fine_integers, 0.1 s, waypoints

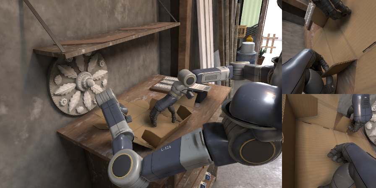R 496 -29 16, 0 1 -100, 58 82 1, 75, tips 15 0 124, 22 91 125, 4 88 124, -12 91 122, -28 93 108. L 645 140 36, 42 7 -90, -14 99 1, 0, tips 18 -36 106, 19 -53 108, 6 -43 72, -10 -40 64, -21 -39 58. Base. Camera -6 631 559, 63 -65 -42, -73 -68 -6
49623,-2855,1611,9500,29928,109,7479,1487,-17,12393,2157,9120,12501,380,8804,12416,-1238,9131,12171,-2795,9261,10803,64495,13964,3554,-1819,26961,607,0,1756,-3622,10606,1893,-5283,10797,630,-4338,7228,-1006,-4043,6449,-2130,-3917,5845,0,0,0

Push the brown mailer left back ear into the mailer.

49456,-3263,-588,9519,29960,39,7129,1537,369,12473,2145,9197,12509,373,9022,12541,-1241,9114,12172,-2790,9257,10823,64205,14007,3807,-1885,27072,534,0,1910,-4873,9907,2196,-3979,9989,631,-4340,6849,-1005,-4041,6163,-2051,-4014,5611,-11,-3,-11
